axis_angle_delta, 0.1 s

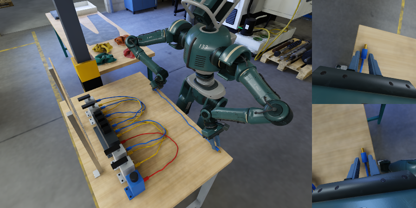R 246 -228 24, -2 -50 -87, -100 1 2, 25. L 247 380 24, 1 50 -86, 100 -1 0, 25. Base. Camera 796 648 870, -38 -60 -70, -83 55 -2

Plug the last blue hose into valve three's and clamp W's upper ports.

right position: 0.0 -0.4 -0.8; rotation: 0.73 -0.55 0.41 0.1
left position: 0.0 0.5 -0.8; rotation: -0.78 -0.61 -0.16 0.1
base: 0.0 0.0 0.0
